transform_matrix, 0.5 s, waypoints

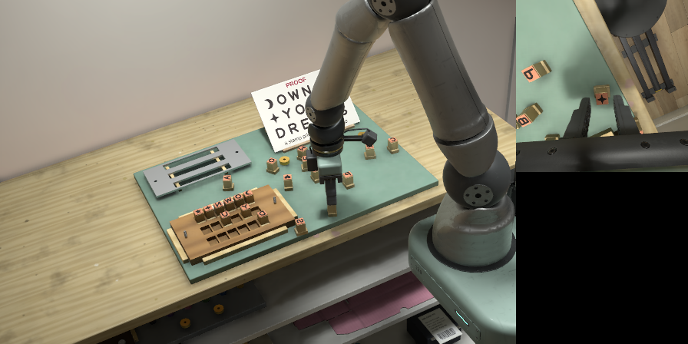R 195 -278 72, 0 0 -100, 40 92 0, 30. Base. Camera 726 836 1107, -25 -75 -61, -91 40 -12
matrix: -0.918 0.396 0.003 0.195 0.396 0.918 0.001 -0.278 -0.002 0.002 -1.000 0.072; gripper: 0.030
base: 0.000 0.000 0.000

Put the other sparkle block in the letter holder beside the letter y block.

matrix: -0.918 0.396 0.001 0.196 0.396 0.918 0.001 -0.278 -0.001 0.002 -1.000 0.045
